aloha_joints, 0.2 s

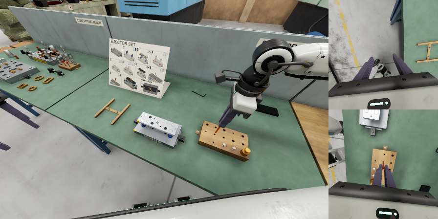R joints 121 64 -118 125 -79 82 -3, 367 -272 130, 1 1 -100, 86 -51 0, 9. L joints 85 83 -70 108 94 -104 85, 376 441 171, 0 0 -100, 87 -50 0, 72. Torso joints 329. Base. Head -7 49. Camera 148 -9 495, 65 -8 -75, -12 -99 0
[1.485, 1.457, -1.230, 1.891, 1.642, -1.814, 1.490, 0.56, 2.110, 1.115, -2.064, 2.176, -1.385, 1.431, -0.047, 0.07, 0.329, 0.000, 0.000, 0.000, -0.119, 0.851]

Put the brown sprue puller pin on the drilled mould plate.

[1.486, 1.456, -1.230, 1.890, 1.642, -1.815, 1.489, 0.56, 2.175, 1.036, -2.035, 2.138, -1.286, 1.466, -0.021, 0.00, 0.329, 0.000, 0.000, 0.000, -0.118, 0.851]
